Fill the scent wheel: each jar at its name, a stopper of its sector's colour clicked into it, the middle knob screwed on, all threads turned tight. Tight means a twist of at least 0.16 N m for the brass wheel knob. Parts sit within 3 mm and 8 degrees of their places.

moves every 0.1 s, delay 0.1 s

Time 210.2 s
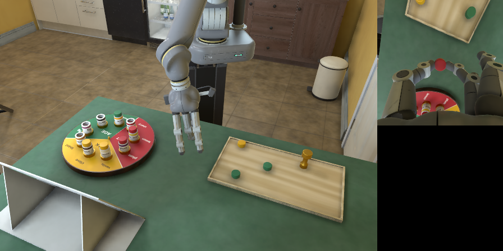C537 R500663458521598493492495400021t500477675i530594677m500521677r470594676e523527523

R453500525i500501500
R453500525501499501500
R454500525e482502501
R454500525e481503501
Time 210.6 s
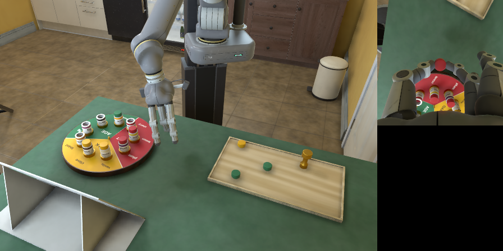C537 R479663469520598494493495400021t500477675i530595676m500521677r470594676e513526526

R453500525500500500500e478503502
R453500525500499500500
R454500524
R456501523
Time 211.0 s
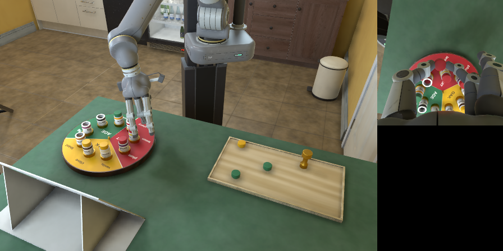C537 R458663480521598494494495400021t500477675i530595677m500521677r470594676e503527527

R462502520
R469503517t500534483i500498501m500448467r500498501
R481507511t500529486i500494502m500454473r500493503
R491509505t500524490i500493503m500461480r500491503
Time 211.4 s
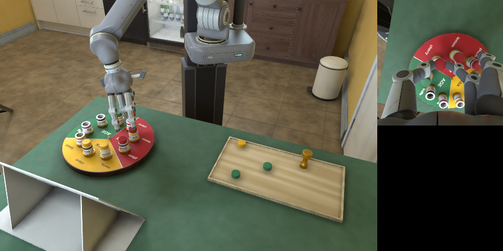C537 R443664488521598494494495400021t500477675i530594677m500521677r470593677e494530528

R497506501t500519493i500495502m500468486r500494502
R500502500t500518494i500499500m500470487r500501500
Rt500518493i500503498r500505498
Ri500505498r500506498
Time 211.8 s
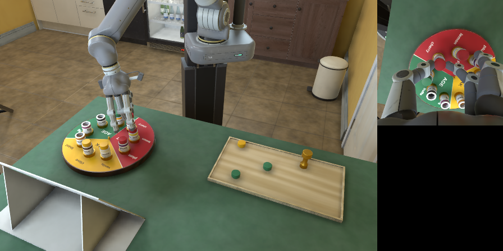C537 R441666489521598494494495400022t500476675i530588679m500521678r470588679e492532527

hold
hold
Ri500502499r500502499
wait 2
R499503500
R499505500
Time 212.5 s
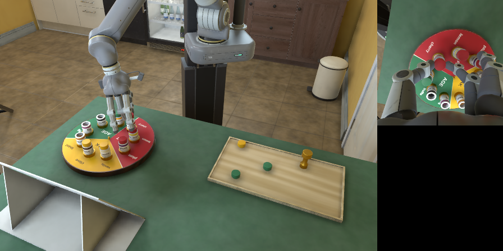C537 R442666489520598494494495400022t500476675i530594676m500521678r470594676e492532527

R500506500
R500506500
R500507500
R500507499
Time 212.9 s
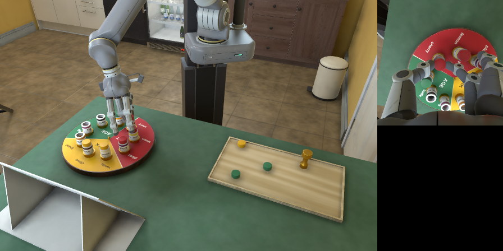C537 R441669489521598494494495400022t500476675i530594676m500521678r470594676e491533526

R500509500
R500511500t500521492m500468485
R500514499t500525490m500462481
R500516499t500529487m500457477
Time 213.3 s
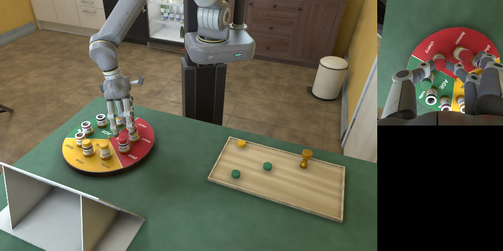C537 R441671489520598494494495400022t500476675i530594676m500521677r470594676e490534525

R500516499t500533484m500453472
R500515499t500536482m500448468
R500508499t500539479m500444463
R500501499
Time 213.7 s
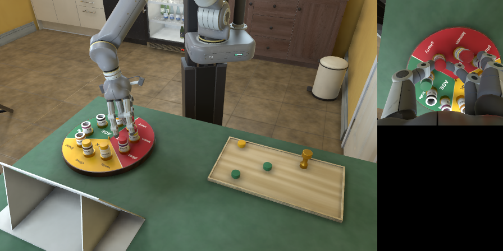C537 R441671489520598494494495400021t500477674i530594676m500521676r470594676e489535525

R500500499
Rm500444462
hold
hold
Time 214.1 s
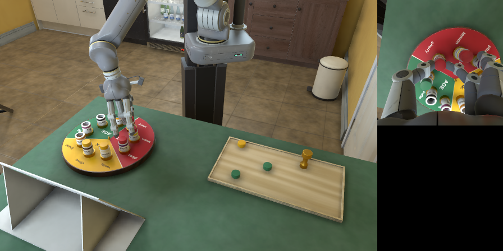C537 R441671489521598494494495400021t500477674i530594676m500521677r470594676e490534525

R500500499t500521492m500468486
Rt500501500m500499500
R500499499t500499500m500501500
R500497500t500498500m500502500
R500490500t500497499m500502499
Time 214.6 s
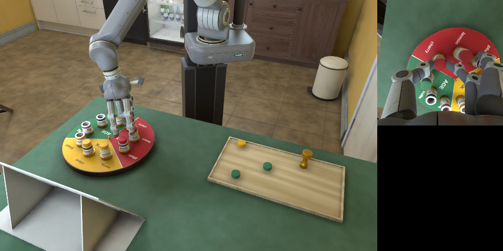C537 R441671489520598494494495400025t500475675i530594676m500524678r470594676e490534525

R503484499t500493500i500509496m500506500r500509496
R519486492t500492500i500517491m500507500r500519489
R536492485t500495501i500517490m500505501r500520489
R547496480501499501500t500497501i500516489r500519488e531490498
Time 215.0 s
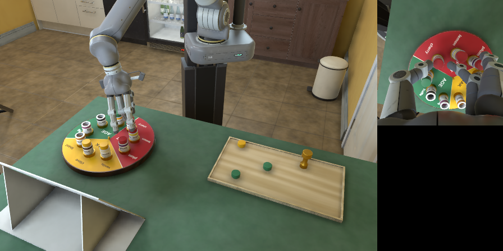C537 R444665487521598494494495400036t500470675i530603673m500529677r470602672e493531527

R550498479501499502500i500515489r500513491
R550499479500499503500m500501500r500507494
R550500479500499503500i500506495r500504496
R551500479500499503500i500502498
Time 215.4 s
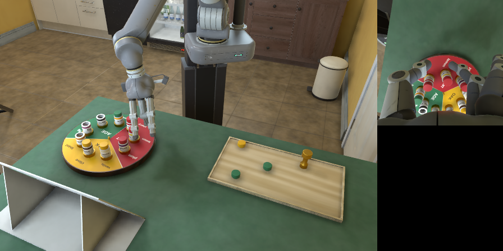C537 R466664478518598495495495400041t500467676i530622659m500531678r470622660e507526527

R551500479500499502500r500502498
R551500479500498502500i500501499
R550500479500498503500i500501499
R551500478500499503500
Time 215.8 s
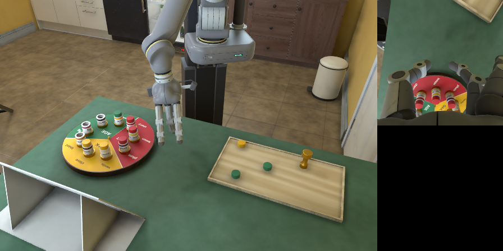C537 R488664469514599495497495400042t500466676i530624657m500532678r470624657e519524527

R551500478500499502500
R551500479500499502500e531504497
R551500479500499503500
R551500479499499503500
